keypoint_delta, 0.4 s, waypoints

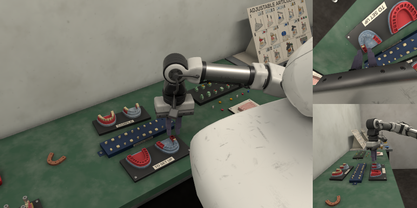R 46 628 707, 0 100 0, -99 0 -15, 16. Base. Camera 689, -1 60 80, 100 1 0

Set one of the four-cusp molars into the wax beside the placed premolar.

R477496527500501481503501517 B500500500
